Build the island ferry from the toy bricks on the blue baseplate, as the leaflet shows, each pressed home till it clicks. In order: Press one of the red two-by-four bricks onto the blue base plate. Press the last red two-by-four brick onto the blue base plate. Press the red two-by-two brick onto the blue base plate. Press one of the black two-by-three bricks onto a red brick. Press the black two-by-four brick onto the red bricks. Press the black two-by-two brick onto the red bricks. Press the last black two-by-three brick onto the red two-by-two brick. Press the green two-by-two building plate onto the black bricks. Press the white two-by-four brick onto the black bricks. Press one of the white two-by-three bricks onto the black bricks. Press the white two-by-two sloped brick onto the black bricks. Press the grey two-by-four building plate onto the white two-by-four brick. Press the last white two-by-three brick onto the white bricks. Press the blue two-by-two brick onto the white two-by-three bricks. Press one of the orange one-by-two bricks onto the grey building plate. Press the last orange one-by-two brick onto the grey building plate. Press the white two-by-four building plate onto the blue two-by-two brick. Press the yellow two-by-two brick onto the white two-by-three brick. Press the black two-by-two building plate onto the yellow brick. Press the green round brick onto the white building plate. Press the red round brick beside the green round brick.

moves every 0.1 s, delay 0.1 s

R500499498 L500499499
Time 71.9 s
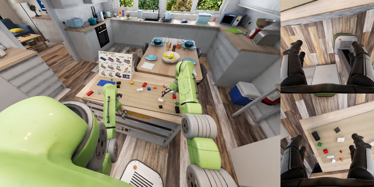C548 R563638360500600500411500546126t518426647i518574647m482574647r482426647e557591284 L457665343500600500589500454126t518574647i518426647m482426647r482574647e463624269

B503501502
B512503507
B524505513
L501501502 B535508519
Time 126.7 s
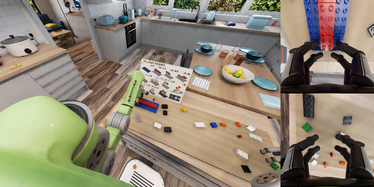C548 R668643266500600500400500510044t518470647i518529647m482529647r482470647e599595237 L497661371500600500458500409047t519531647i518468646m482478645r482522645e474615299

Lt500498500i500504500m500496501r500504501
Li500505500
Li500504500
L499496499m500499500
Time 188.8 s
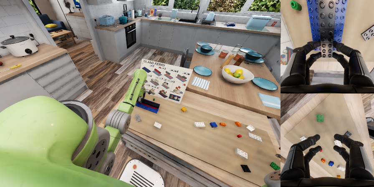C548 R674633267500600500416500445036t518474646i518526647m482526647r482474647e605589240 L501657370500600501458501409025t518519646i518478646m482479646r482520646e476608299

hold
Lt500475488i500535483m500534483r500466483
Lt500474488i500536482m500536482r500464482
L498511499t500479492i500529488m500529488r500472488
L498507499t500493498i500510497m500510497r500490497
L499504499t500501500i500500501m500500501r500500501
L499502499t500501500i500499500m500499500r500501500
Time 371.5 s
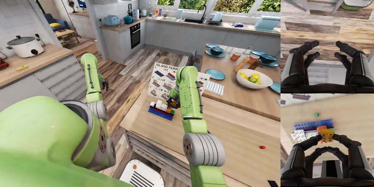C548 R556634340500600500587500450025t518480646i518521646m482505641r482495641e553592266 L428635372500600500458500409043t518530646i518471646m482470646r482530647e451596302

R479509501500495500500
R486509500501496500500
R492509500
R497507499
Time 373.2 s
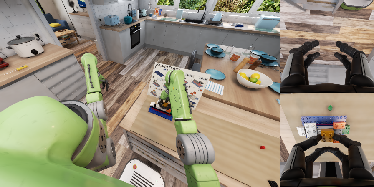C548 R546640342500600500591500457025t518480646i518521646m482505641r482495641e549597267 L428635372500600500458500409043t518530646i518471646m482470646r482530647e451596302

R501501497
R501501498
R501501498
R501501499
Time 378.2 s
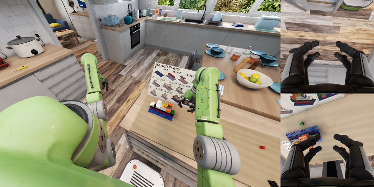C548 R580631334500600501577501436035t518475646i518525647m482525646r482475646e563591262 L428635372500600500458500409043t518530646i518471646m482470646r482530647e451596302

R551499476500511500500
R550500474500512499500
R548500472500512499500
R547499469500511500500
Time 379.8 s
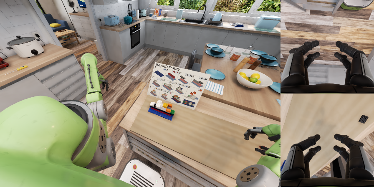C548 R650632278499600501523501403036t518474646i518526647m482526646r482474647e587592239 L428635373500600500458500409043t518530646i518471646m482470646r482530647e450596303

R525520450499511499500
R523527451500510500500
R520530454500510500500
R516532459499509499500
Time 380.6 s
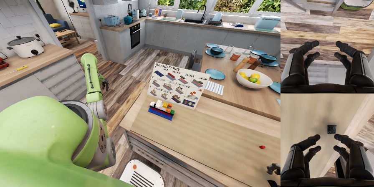C548 R666653243500600500495500400036t518474646i518526647m482526646r482474647e593605226 L428635373500600500458500409043t518530646i518471646m482470646r482530647e450596303

R501507495
R500502498500500500500
hold
hold
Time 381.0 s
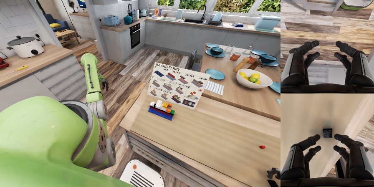C548 R667656241500600500494500400036t518474646i518526647m482526646r482474647e593606225 L428635373500600500458500409043t518530646i518471646m482470646r482530647e450596303

R499500500
hold
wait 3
Re501512500
R498499500
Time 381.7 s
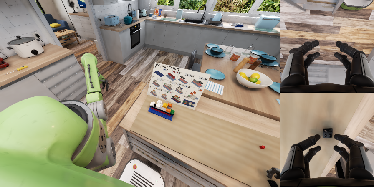C548 R667656241500600500494500400036t518474646i518526647m482526646r482474647e593606225 L428635373500600500458500409043t518530646i518471646m482470646r482530647e450596303

hold
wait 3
R500500499
hold
hold
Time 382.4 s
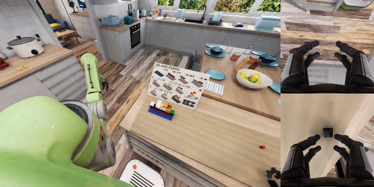C548 R667656242500600500494500400036t518474646i518526647m482526646r482474647e593608225 L428635373500600500458500409043t518530646i518471646m482470646r482530647e450596303

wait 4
R499500499t500504500i500495500m500496500r500505500
R499501498
R498503498t500504500i500495500m500496500r500505500
R498506497t500504500i500496500m500496500r500504500
R499508498t500503499i500495498m500496499r500505498
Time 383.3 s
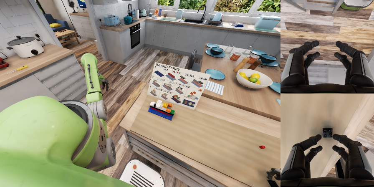C548 R667657241500600500494500400028t518478646i518522647m482522646r482478647e593608225 L428635373500600500458500409043t518530646i518471646m482470646r482530647e450596303

R500508499t500501500i500498500m500499500r500502500
R500508499t500502499i500496499m500497499r500504499
R499508499500500499500t500506499i500491498m500492498r500509498
R499506499t500503501i500497501m500497501r500503501
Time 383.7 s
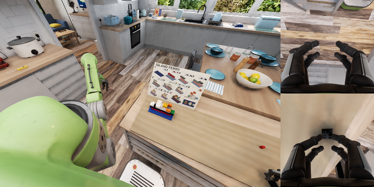C548 R666660241500600500494500400021t518481646i518518646m482519646r482482646e592610225 L428635373500600500458500409043t518530646i518471646m482470646r482530647e450596303

R499504500t500502501i500498501m500498501r500502501
Rt500502501i500498501m500498501r500502501
Rt500504500i500496500m500496500r500504500
Rt500504500i500496500r500504500
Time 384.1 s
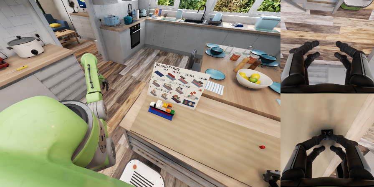C548 R666662241500600500494500400010t518486646i518512646m482514646r482487646e592612225 L428635373500600500458500409043t518530646i518471646m482470646r482530647e450596303

Rt500505500i500501500m500496500r500504500
Rt500505500i500501500m500496501r500504500
Rt500499500r500505500
Rt500499500m500495500
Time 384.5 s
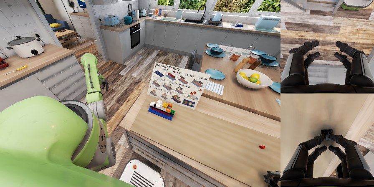C548 R666662241501600500494500400007t518490647i518513647m482510646r482492646e592612225 L428635373500600500458500409043t518530646i518471646m482470646r482530647e450596303

Rt500502499i500498499m500498499r500501499
Rt500508497i500491496m500492496r500507496
Rt500512495i500484493m500485492r500514492
Rt500515493i500479490m500481490r500518490
R499497499m500482491r500517491
R499493501m500483491
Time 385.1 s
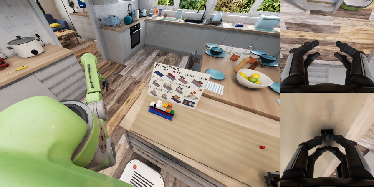C548 R666662241500600500494500400007t518490647i518513647m482506645r482495645e592612225 L428635373500600500458500409043t518530646i518471646m482470646r482530647e450596303

R497486505
R495479511500501500500
R493471517500502500500e501489508
R491465523e502486510
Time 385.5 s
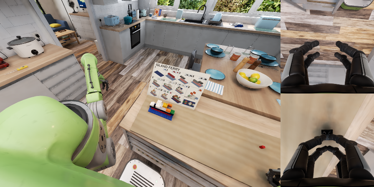C548 R665654245501600500492500400007t518490647i518513647m482506645r482495645e591608227 L428635373500600500458500409043t518530646i518471646m482470646r482530647e450596303

R488459531500502501500
R485458536500503501500
R483462539
R481469540500503500500
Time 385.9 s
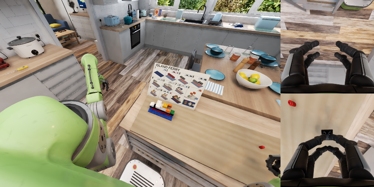C548 R660641257501600500490500401007t518491647i518513647m482506645r482495645e591603231 L428635373500600500458500409043t518530646i518471646m482470646r482530647e450596303

R480478540
R479486539501503501500
R478492539501503501500
R477496539500503501500
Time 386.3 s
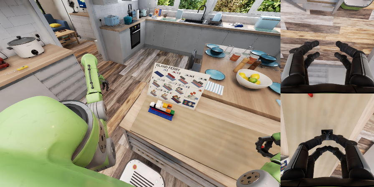C548 R652632274500600500486500401007t518490647i518513647m482506645r482495645e589596237 L428635373500600500458500409043t518530646i518471646m482470646r482530647e450596303

R476497538500503500500
R475496537501503500500
R474496536501503500500
R473497535
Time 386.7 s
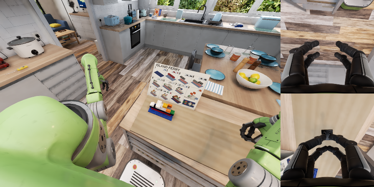C548 R642631290500600500482500402007t518490647i518513647m482506645r482495645e586596244 L428635373500600500458500409043t518530646i518471646m482470646r482530647e450596303

R472498534500503500500
R471498534501503500500
R469499533501503501500
R469500531501503501500e489495514 Le500501501
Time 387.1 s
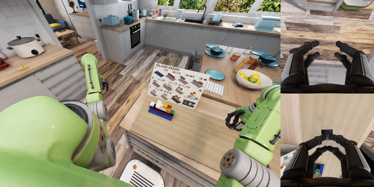C548 R630631305500600500478500403007t518490647i518513647m482506645r482495645e583596250 L428635373500600500458500409043t518530646i518471646m482470646r482530647e450596303

R468500530500503500500e488495515
R466499530501503500500e488498516
R465499528501503500500e488498514 Le500502501
R465498527501503500500e488498515
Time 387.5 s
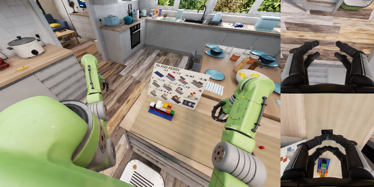C548 R617631318500600500473500404007t518490647i518513647m482506645r482495645e578595256 L428636372500600500457500410043t518530646i518471646m482470646r482530647e450597303

R464499526e487498515
R463500524500503501500e487497514 Le500501501
R462499523501503501500e486497514
R461499521501503500500e485496512 Le500502501
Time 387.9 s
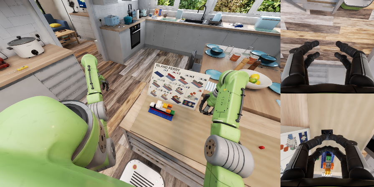C548 R600631330500600500469500405007t518490647i518513647m482506645r482495645e571593263 L428636372500600500458500409043t518530646i518471646m482470646r482530647e450598303

R460499520501503500500e484498513
R460499518500503500500e485500514
R459500517500503500500e485502513
R459499516501503501500e484499512
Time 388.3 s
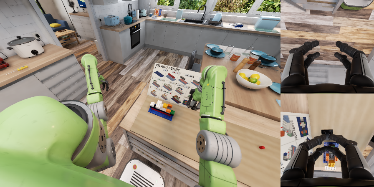C548 R583631339501600499465499406007t518490647i518513647m482506645r482495645e565592268 L428635372500600500457500409043t518530646i518471646m482470646r482530647e450598303

R458499515501502501500e483498510
R458499513501502501500e483498510
R457500511501503500500
R457500510500503500500
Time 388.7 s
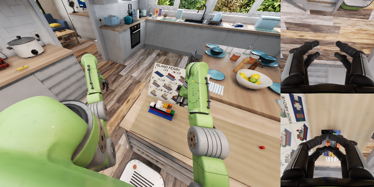C548 R566631345500600500462500408007t518490647i518513647m482506645r482495645e557592271 L428635372500600500457500409043t518530646i518471646m482470646r482530647e451598303

R459502508500503500500
R463504507
R470506504501502501500
R476505503501502501500e490501503
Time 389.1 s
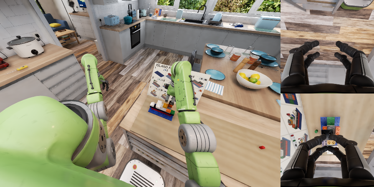C548 R551632348501600499459500409007t518490647i518513647m482506645r482495645e552592274 L428635372500600500458500409043t518530646i518471646m482470646r482530647e451598303

R483506501e493501503
R489505500e495502503
R495505499e498505502
Re499502502
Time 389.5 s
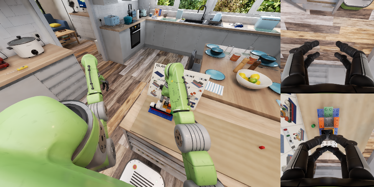C548 R545635349500600500457500410007t518490647i518513647m482506645r482495645e549594275 L428636372500600500457500409043t518530646i518471646m482470646r482530647e451598303

hold
R500499498
hold
hold
hold
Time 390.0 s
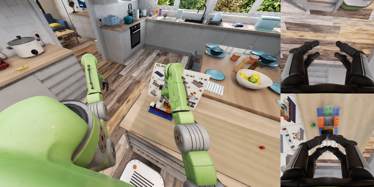C548 R545635349500600500457500410007t518490647i518513647m482506645r482495645e548594275 L428635372500600500458500409043t518530646i518471646m482470646r482530647e451598303

hold
R501499498
R502499498
hold
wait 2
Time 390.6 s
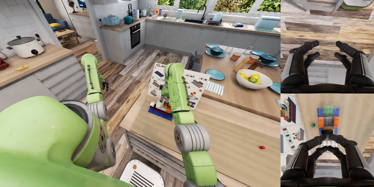C548 R545635349500600500457500410007t518490647i518513647m482506645r482495645e549594275 L428635372500600500458500409043t518530646i518471646m482470646r482530647e451598303

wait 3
R500500497
hold
R499501496
R498501496
R498501496
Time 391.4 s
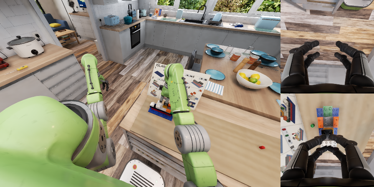C548 R544635348500600500457500410007t518490647i518513647m482506645r482495645e548595274 L428635372500600500458500409043t518530646i518471646m482470646r482530647e451598303

R499501497
hold
R501500498
R501500498
R501501498
